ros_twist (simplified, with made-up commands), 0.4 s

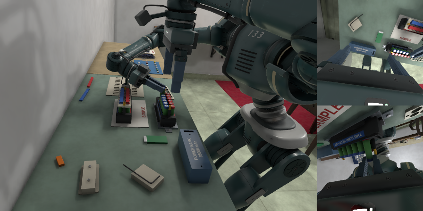R 350 -93 98, -88 33 -34, -35 -94 0, 17. L 378 175 240, 0 0 -100, 0 -100 0, 110. Base. Camera 488 665 417, -16 -88 -46, -99 12 11

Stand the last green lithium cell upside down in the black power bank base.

right_twist: {linear: {x: -0.003, y: -0.002, z: -0.005}, angular: {x: 0.00, y: 0.00, z: 0.00}}
right_gripper: {position: 0.032}
left_twist: {linear: {x: 0.000, y: 0.000, z: 0.000}, angular: {x: 0.00, y: 0.00, z: 0.00}}
left_gripper: {position: 0.110}
cmd_vel: {linear: {x: 0.000, y: 0.000}, angular: {z: 0.000}}
